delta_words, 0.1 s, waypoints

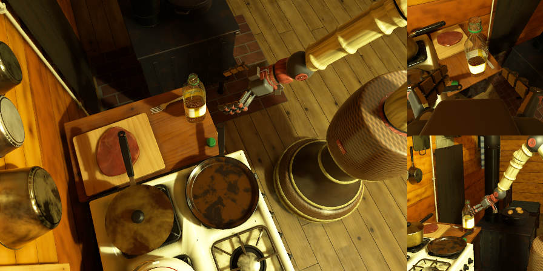R 67 906 536, -77 64 7, 10 1 100, 132. Camera 1081, 0 92 38, 100 0 0

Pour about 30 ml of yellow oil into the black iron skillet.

R left 10 down 39 away 21 tipaway 1 ccw 4 tipleft 15
